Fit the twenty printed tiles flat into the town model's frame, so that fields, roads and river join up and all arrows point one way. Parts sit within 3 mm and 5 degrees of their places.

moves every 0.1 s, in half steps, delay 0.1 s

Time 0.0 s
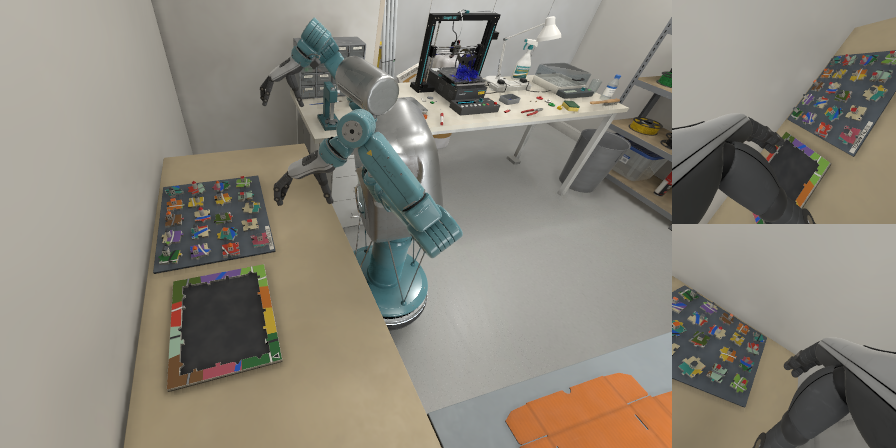C543 R462611514500600500400500498096t515488623i521606624m504606625e492586584 L488625407500600500600500501096t515512623i521394624m504394625e560624382

hold
R502492501e494502499 L502494501
R504476500e488498494 L504478500e503480499
R507460499499500502500e488488489 L504460500499500502500e505464498
R504452500e492480489 L503452499e505452498
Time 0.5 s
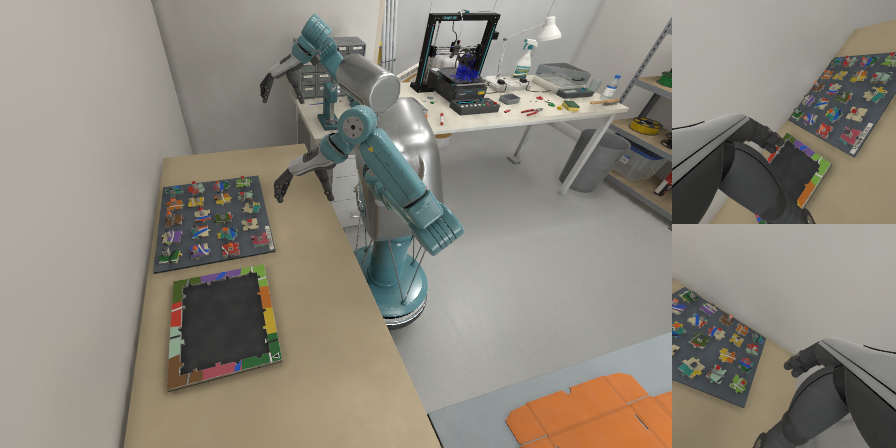C543 R463608514500600500400500498096t515488623i521606624m504606625e491586583 L488621407500600500600500501096t515512623i521394624m504394625e560622382

R500456500e497476489 L500454500e505450498
R494468499e497478492 L496466500e502458496
R491484500501500498500e494490495 L493482501501500498500e496476495
Re493502496 L496496500
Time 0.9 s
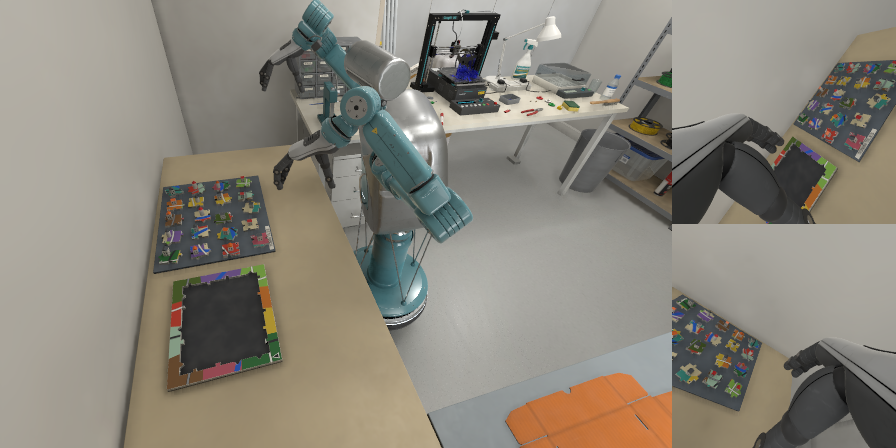C543 R463599514500600500400500498096t515488623i521606624m504606625e489581581 L488612407500600500600500501096t515512623i521394624m504394625e561610381

R496504500
L500500500
hold
hold
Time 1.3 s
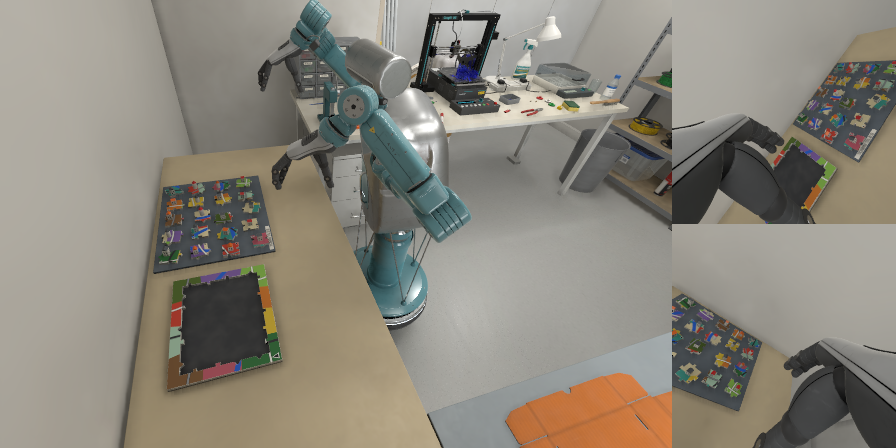C543 R462600514500600500400500499096t515488623i521606624m504606625e488582581 L488613407500600500600500501096t515512623i521394624m504394625e561611381

B500502504
B501507516
B502513531
B503519545
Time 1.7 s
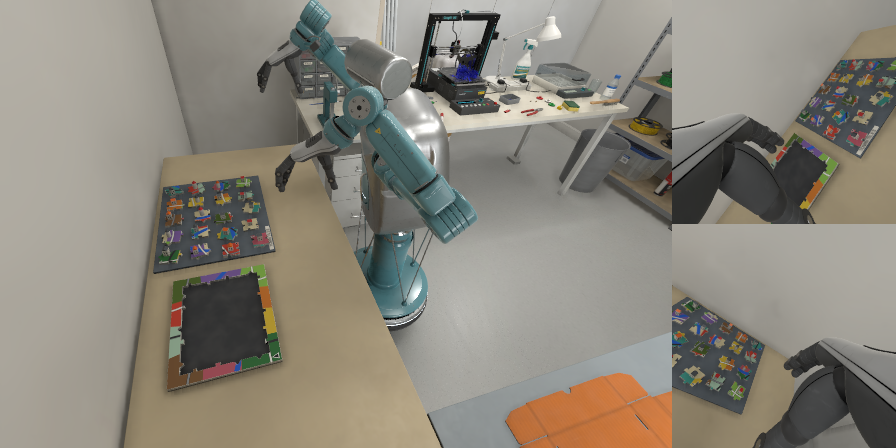C543 R462599509500600499400500495096t515488623i521606624m504606625e487582578 L491612403500600500600500505096t515512623i521394624m504394625e563611380

B503523557
B503527565
B503529569
B503529569
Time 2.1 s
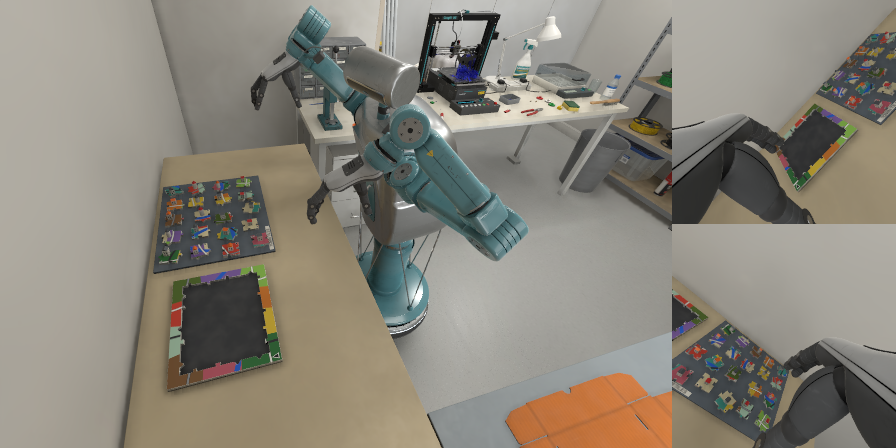C543 R465599472500600500403500475096t515488623i521606624m504606625e474582543 L515612375500600500597500525096t515512623i521394624m504394625e592611367

B503528567
R501498503 B503525560
B502520550
B502515538
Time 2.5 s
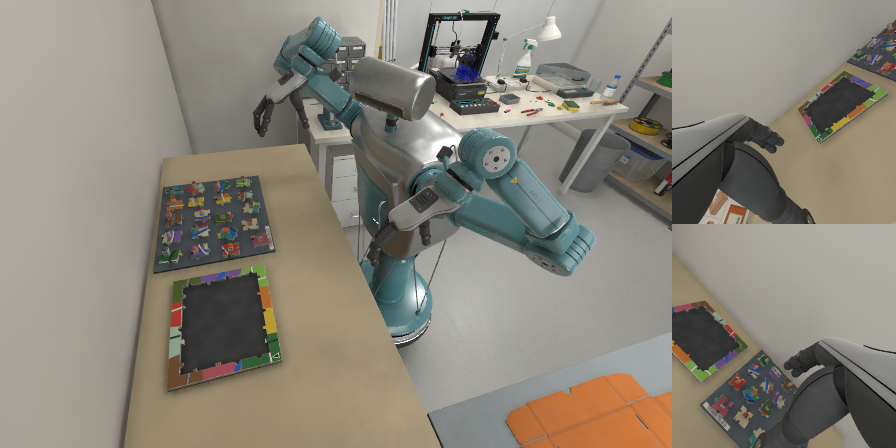C543 R474599441500600500410500457096t515488623i521606624m504606625e470582513 L541613354500600500590500543096t515512623i521394624m504394625e618611361

B501510523
B501504510
B502503510
B506507522
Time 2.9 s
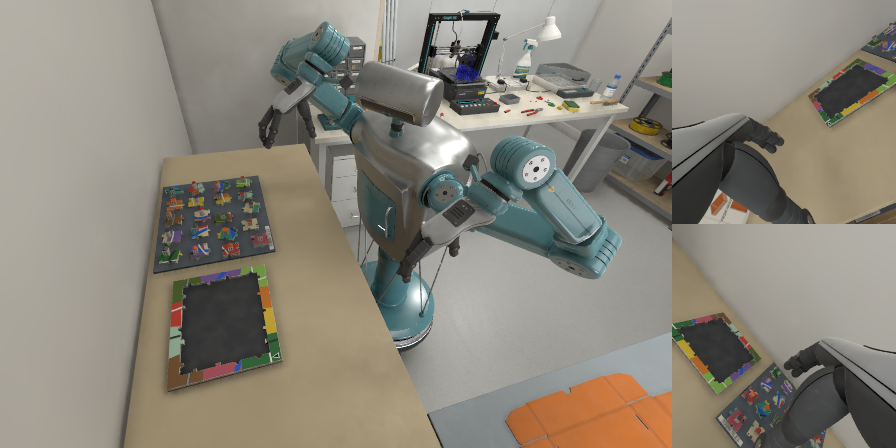C543 R477599433500600500412500453096t515488623i521606624m504606625e470582505 L549613350500600500588500547096t515512623i521394624m504394625e625611361

B510513538
B513519551
B515523561
B516525567
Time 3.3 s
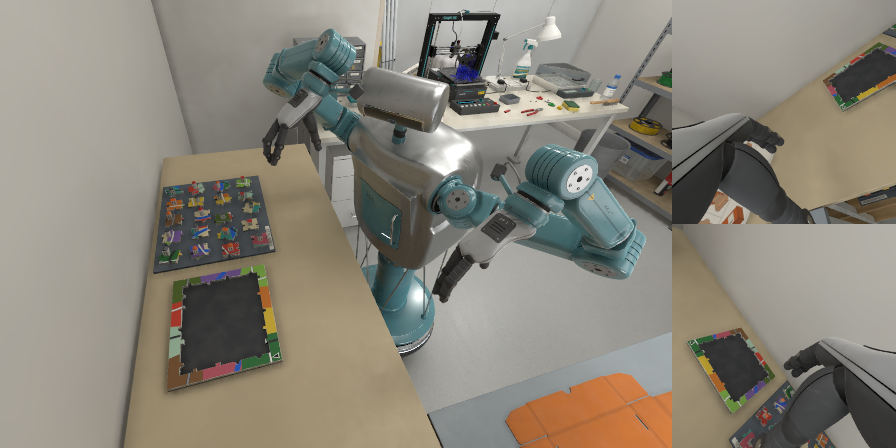C543 R483599413500600500418500442096t515488623i521606624m504606625e468582488 L565612340500600500582500558096t515512623i521394624m504394625e637611360

L501500498 B516525570
B516524569
B515522563
B513519554
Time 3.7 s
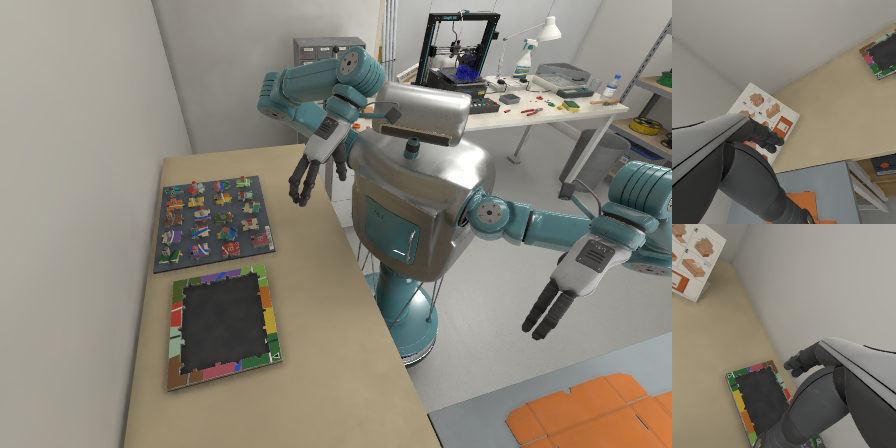C543 R503599378500600500434500425096t515488623i521606624m504606625e470582443 L599613326500600500566500575096t515512623i521394624m504394625e667611363

B510516543
B507511530
B503505514
hold
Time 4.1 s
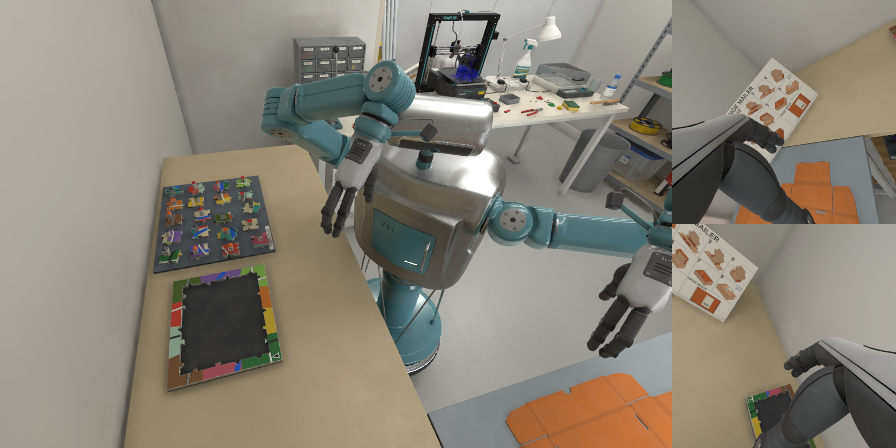C543 R513599366500600500442500419096t515488623i521606624m504606625e474582428 L614613322500600500558500581096t515512623i521394624m504394625e677611366

hold
hold
hold
hold
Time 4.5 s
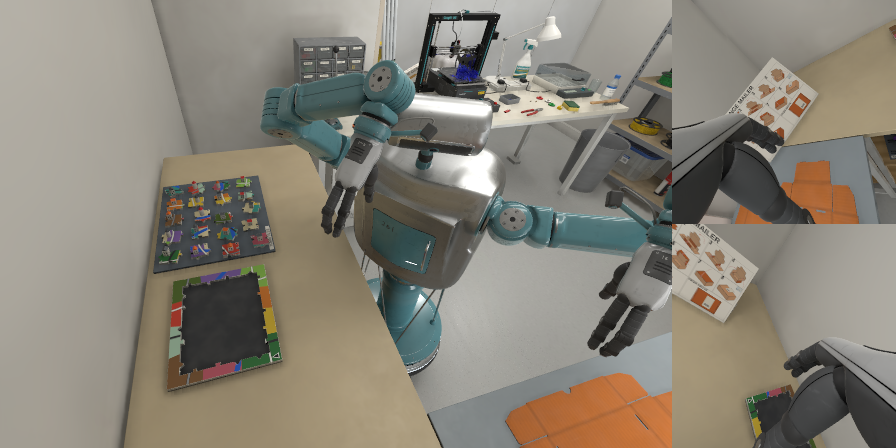C543 R513599366500600500442500419096t515488623i521606624m504606625e474582427 L613613323500600500558500581096t515512623i521394624m504394625e678611366

hold
hold
R501502498500500496500
R504506497499500488500
R508512497499500479500
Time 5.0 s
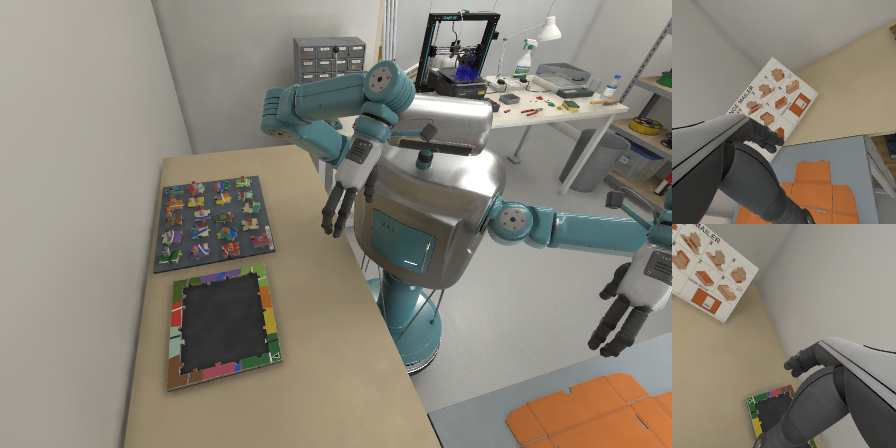C543 R513600366503600500442501419096t515488623i521606624m504606625e474583427 L614612323500600500558500581096t515512623i521394624m504394625e678611366

R511516497498500468500e472520506
R515518497498502456500e466524510
R519518498499506445500e458532512
R524516501501508436500e452544511
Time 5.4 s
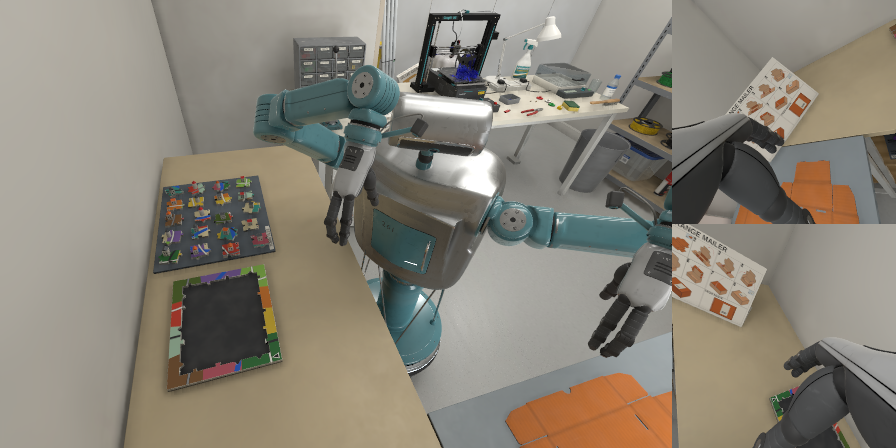C543 R516602365524597499443513419096t515488623i521606624m504606625e469586428 L613612323500600500558500581096t515512623i521394624m504394625e678611366

R527510505504512426500e447552516
R525500508507516416500e444560521
R519486512512520405500e442566531
R508472515521524396500e442572538
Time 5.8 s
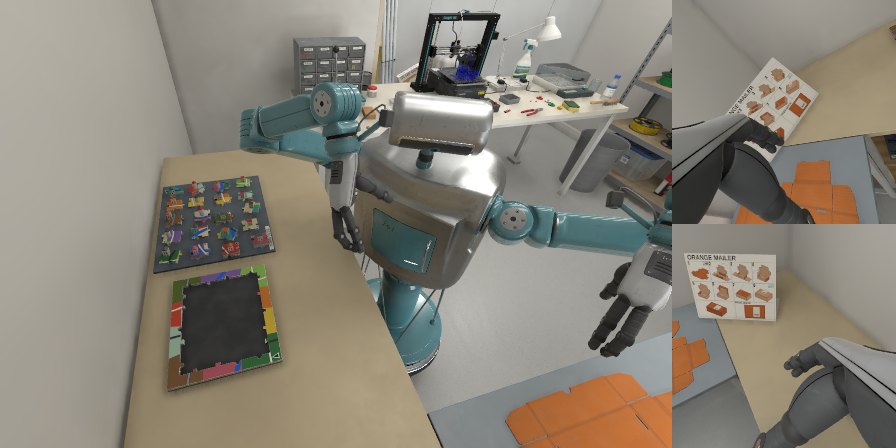C543 R524603366576565495454549426096t515488623i521606624m504606625e455600433 L613612323500600500558500581096t515512623i521394624m504394625e678611366

R494458517529528389500e444582543
R474446516537532384500e448584554
R450440515544534379500e453584566
R424440513551532373500e460580578
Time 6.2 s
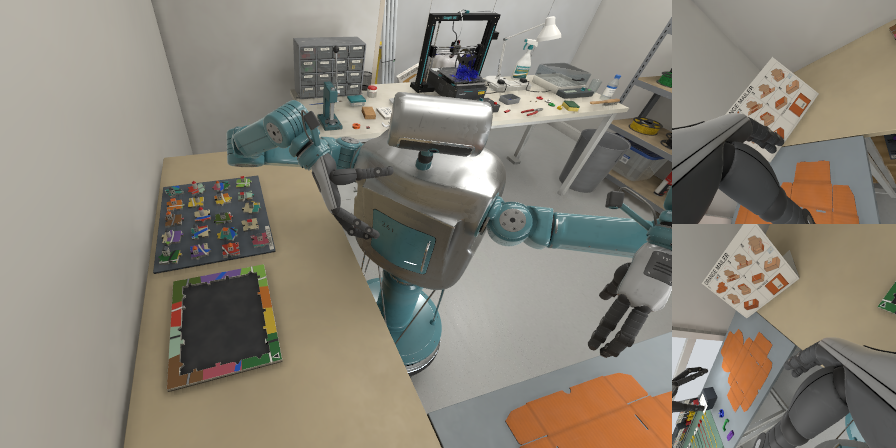C543 R524592369599501484490583444096t515488623i521606624m504606625e446613441 L613612323500600500558500581096t515512623i521394624m504394625e678611366

R397448508558532368500e469582583
R372464504565530365500e478574592
R352486503567526364500e487564601
R339510503568526362500e497550602
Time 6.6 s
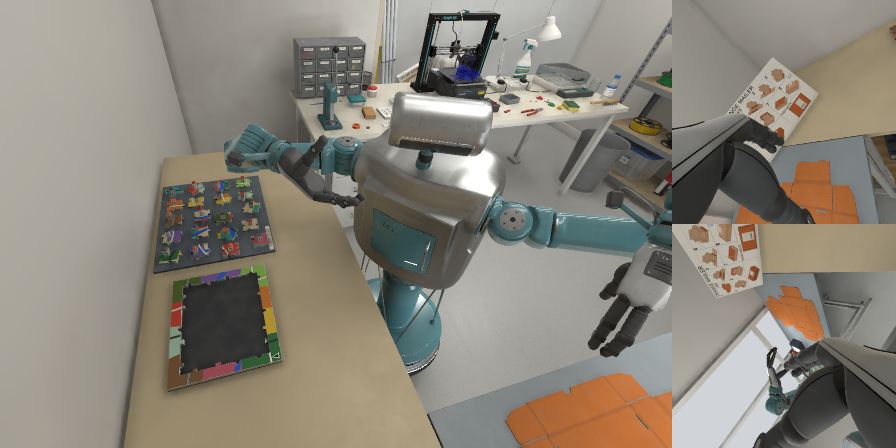C543 R501579370555435448563573474096t515488623i521606624m504606625e439630459 L613612323500600500558500581096t515512623i521394624m504394625e678611366

R335538506567526359500
R336570513564528357500
R339598526560530356500
R349622542556536356500
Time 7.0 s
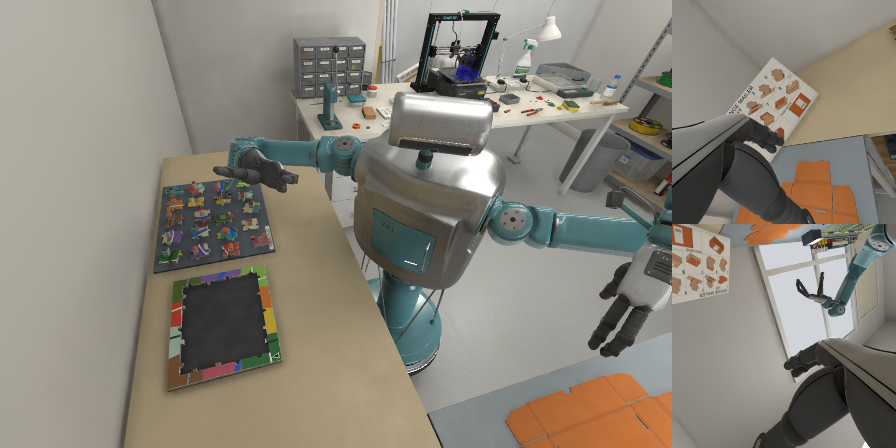C543 R463587370475456414597494475096t515488623i521606624m504606625e440637482 L613612323500600500558500581096t515512623i521394624m504394625e678611366

R364636561550544362500
R384636578545550372500
R409626591537554384500
R431612600532558397500
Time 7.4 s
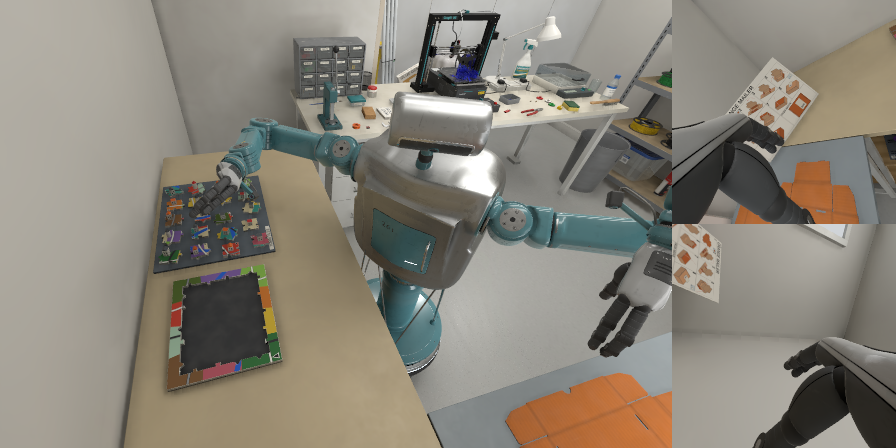C543 R430622386443544430529431433096t515488623i521606624m504606625e450627509 L613612323500600500558500581096t515512623i521394624m504394625e678611366

R449596604527560411500e546422550
R465580603524562422500e544420536
R480566600521562432500e542422524
R495556594519560440500e540426514
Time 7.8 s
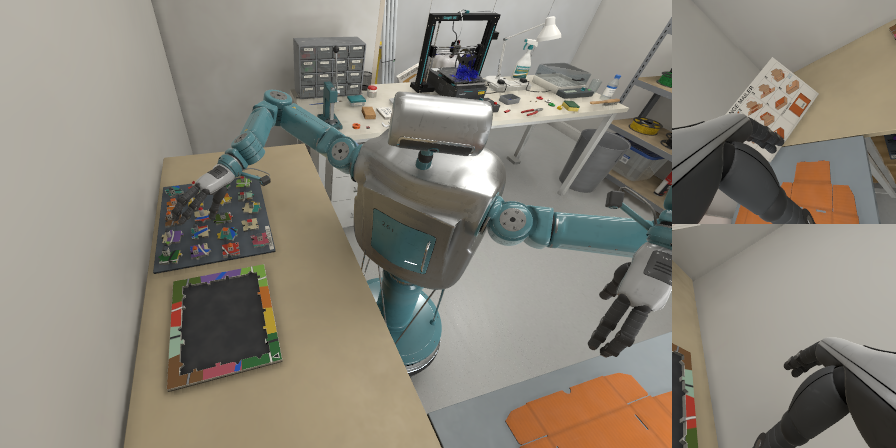C543 R421641406459582461463446425096t515488623i521606624m504606625e458615516 L613612323500600500558500581096t515512623i521394624m504394625e678611366

R505546588518558451500e538430506
R511534580518554460500e535434498
R514526570515548467500e532440494
R517520560514544473500e527448491
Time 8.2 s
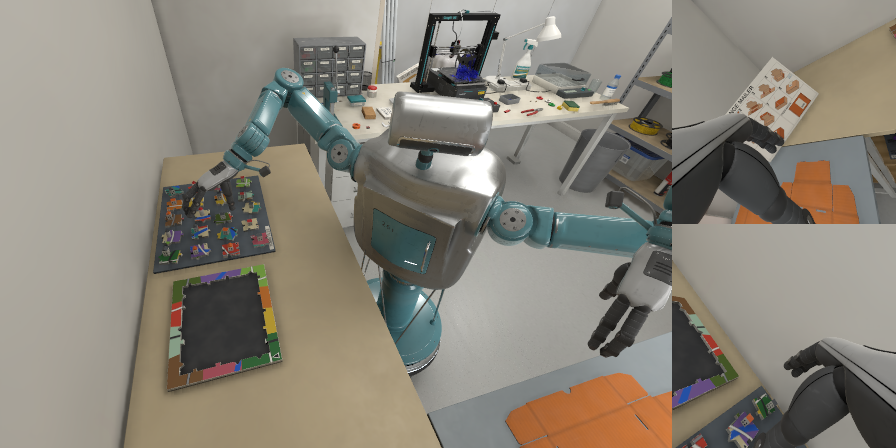C543 R423652428485598488416480449096t515488623i521606624m504606625e468597518 L613612323500600500558500581096t515512623i521394624m504394625e678611366

R517514551514538478500e522458489
R515510541511530483500e519466489
R511506530508522488500e513474491
R510504521505514494500e510482494
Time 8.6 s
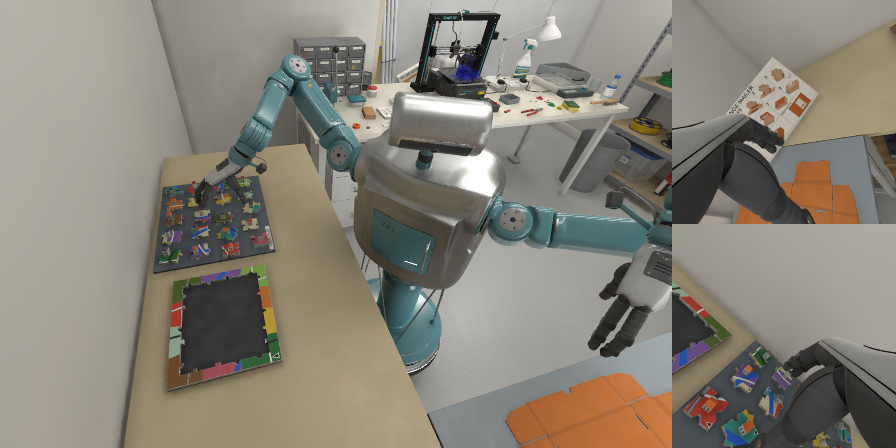C543 R427656439498600498404497472096t515488623i521606624m504606625e472589516 L613612323500600500558500581096t515512623i521394624m504394625e678611366

R506502510504508497500
hold
hold
hold
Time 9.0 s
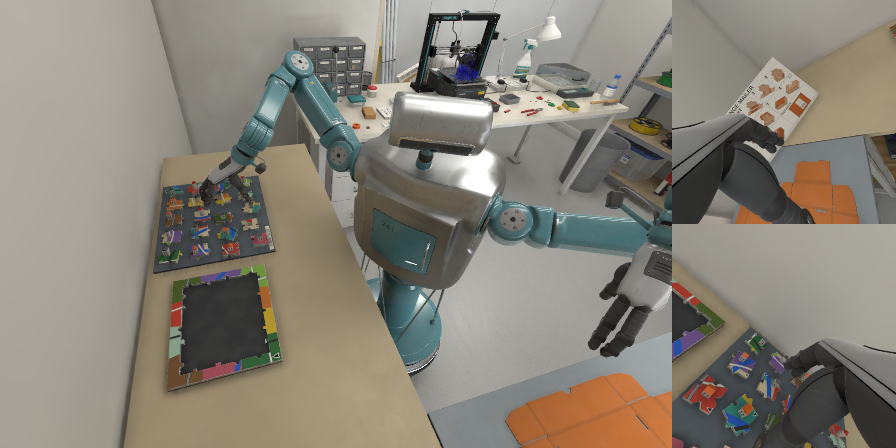C543 R428656441500600500403500477096t515488623i521606624m504606625e472588515 L613612323500600500558500581096t515512623i521394624m504394625e678611366

hold
Ri499500500m500490500
Ri497500500m500466493
Ri495500500m501446471
Ri495500500m502452457
Rm502475463
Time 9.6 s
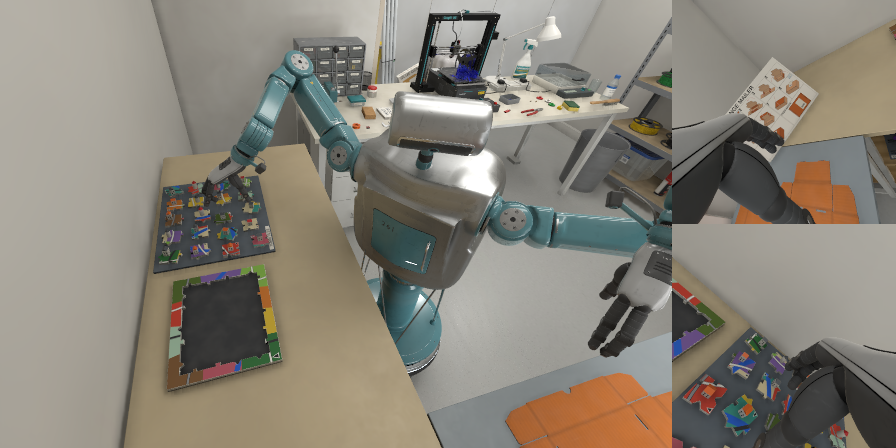C543 R428656441500600500403500477084t515488623i518605624m504569615e472588515 L613612323500600500558500581096t515512623i521394624m504394625e678611366

hold
Rm500498493
Rm500500495
R498500499t500504501i500491502m500500496
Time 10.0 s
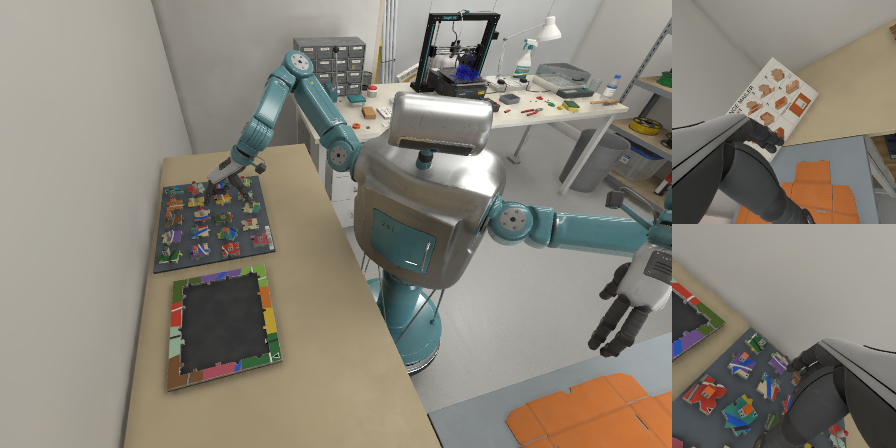C543 R428656441500600500403500477072t515488623i515605624m506543578e472588515 L613612323500600500558500581096t515512623i521394624m504394625e678611366

R491500495t500509502i500485502
R484502492500502500500t500512501i500484501
R477502488t500513500i500489500
R471502485500502500500t500510500i500489500
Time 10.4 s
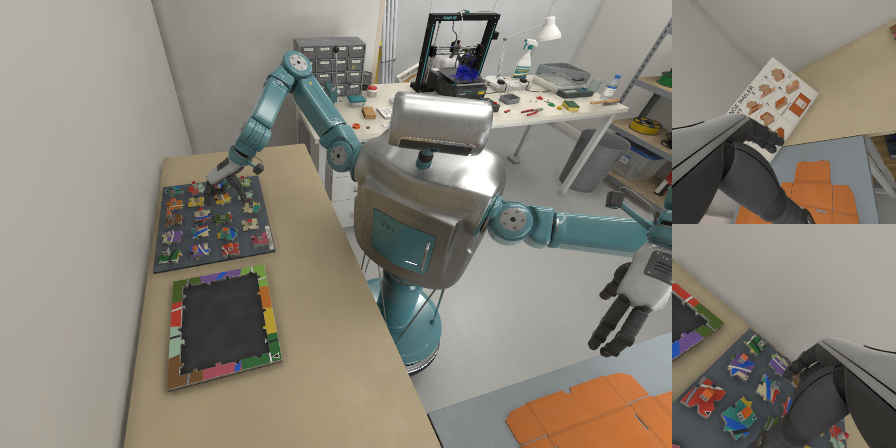C543 R426656440500600500403500478056t515496625i515591626m506544575e471588514 L613612323500600500558500581096t515512623i521394624m504394625e678611366

R469502482500502500500t500510500i500489500
R463504479500502500500t500512500i500489500
R458504476500504500500t500510500i500488500
R455506475t500510500i500489500
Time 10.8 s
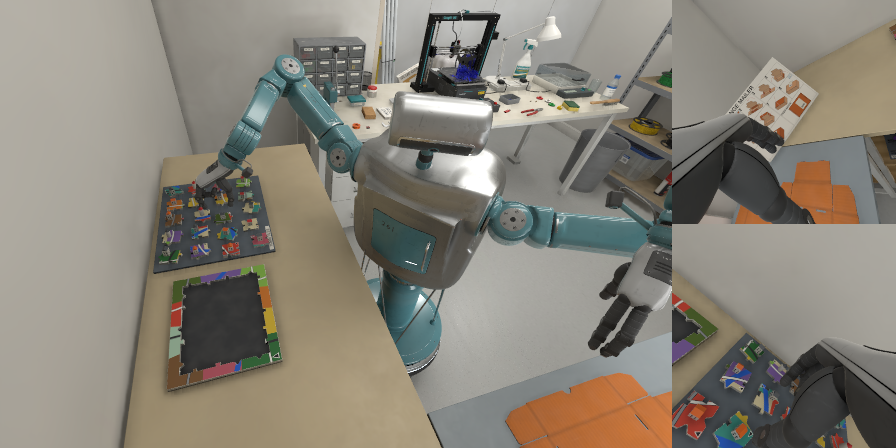C543 R420657437500600500402500479035t515510625i515577626m506544575e465590510 L613612323500600500558500581096t515512623i521394624m504394625e678611366

R451506473500502500500t500509500i500494500
R451506473500504500500t500510500i500496500
R452508471499504502500t500504499i500493498
R452510471i500499500
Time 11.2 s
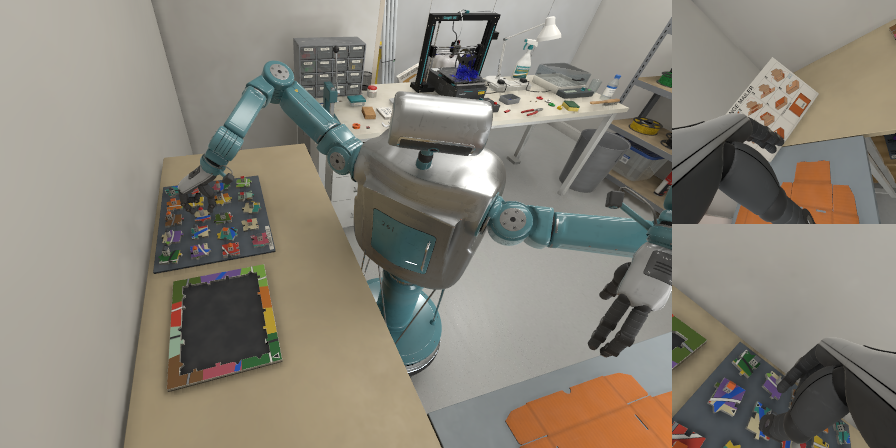C543 R409658431501600501402501482018t515522625i515568626m506543574e458592503 L613612323500600500558500581096t515512623i521394624m504394625e678611366

R449510472499502502500t500501500i500499500
R451512473500504500500t500512498i501491498m500500498
R454514472500504500500t500499500i500501500m500500499
R455516475499504502500t500500501m500500501
